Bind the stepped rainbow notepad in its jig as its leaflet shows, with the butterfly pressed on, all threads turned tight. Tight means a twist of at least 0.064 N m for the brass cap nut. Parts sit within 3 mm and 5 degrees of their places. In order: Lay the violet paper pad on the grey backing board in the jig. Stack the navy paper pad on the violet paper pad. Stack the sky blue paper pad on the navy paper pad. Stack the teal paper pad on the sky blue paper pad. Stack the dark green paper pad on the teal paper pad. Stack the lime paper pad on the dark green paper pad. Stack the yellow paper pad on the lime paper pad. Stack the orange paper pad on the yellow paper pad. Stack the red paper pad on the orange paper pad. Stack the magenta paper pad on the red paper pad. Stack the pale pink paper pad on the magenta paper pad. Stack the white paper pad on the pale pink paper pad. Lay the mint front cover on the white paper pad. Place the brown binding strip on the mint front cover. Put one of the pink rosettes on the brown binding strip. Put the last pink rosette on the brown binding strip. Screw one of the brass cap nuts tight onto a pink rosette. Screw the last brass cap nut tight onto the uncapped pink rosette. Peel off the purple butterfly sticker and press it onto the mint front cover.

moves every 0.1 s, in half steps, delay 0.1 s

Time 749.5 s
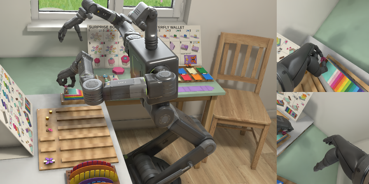C530 R423703736500600500406500467096t515488623i521606624m504606625r487607622l472604602e495690793 L426751679500600500599500485008t518470607i518438608m506455564r490458558l479459552e471707598

hold
L501500498
L501498498
hold
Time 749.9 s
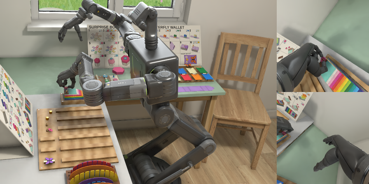C530 R423703736500600500406500467096t515488623i521606624m504606625r487607622l472604602e495690793 L426753679500600500599500485008t518470607i518438608m506455564r490458558l479459552e471708598

hold
L502502501
L504506501499500502500
L503506499
L501502496
